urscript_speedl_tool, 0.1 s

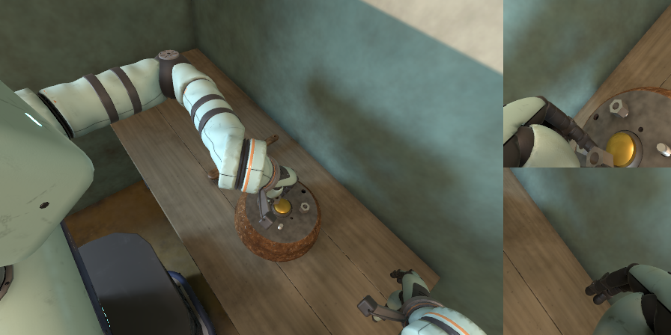R 309 500 67, 0 100 0, 67 0 74, 81, tips 13 -8 104, 18 86 105, 3 86 106. L 98 465 251, -1 100 0, -82 -1 -57, 8, tips 13 -24 104, 13 -52 105, 6 -37 55. Base. Camera 632, 8 82 57, 100 -10 0

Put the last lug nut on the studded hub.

speedl(in_tool([0.000, 0.000, 0.000, 0.00, 0.00, 0.00]), a=5) # right
rq_move(0) # right
set_thumb([0.000, 0.000, 0.000]) # right
set_index([0.000, 0.000, 0.000]) # right
set_middle([0.000, 0.000, 0.000]) # right
speedl(in_tool([0.126, 0.031, 0.029, -0.01, 0.01, -0.15]), a=5) # left
rq_move(255) # left
set_thumb([0.000, 0.000, 0.000]) # left
set_index([0.000, 0.000, 0.000]) # left
set_middle([0.000, 0.001, 0.010]) # left
set_base([0.000, 0.000, 0.00])
